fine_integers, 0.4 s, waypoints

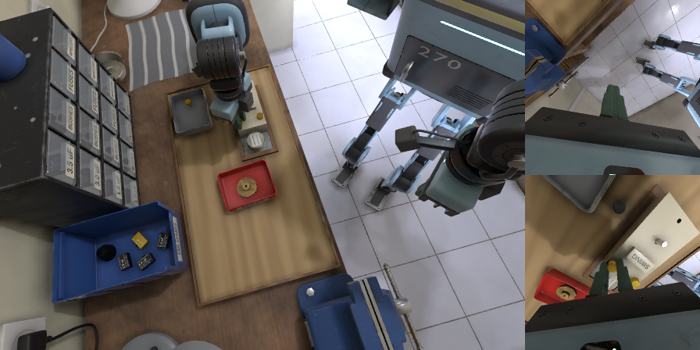R 453 -364 957, 1 0 -100, -96 -27 -1, 15. L 426 55 1086, 0 0 -100, -100 -4 0, 0. Base. Camera 670 -50 1532, -22 -28 -93, -62 78 -9
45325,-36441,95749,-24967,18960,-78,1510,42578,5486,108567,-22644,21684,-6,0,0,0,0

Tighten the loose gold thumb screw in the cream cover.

45331,-36442,95747,-15097,27423,-32,45,42580,5483,108553,-22645,21687,0,15,-10,-10,0
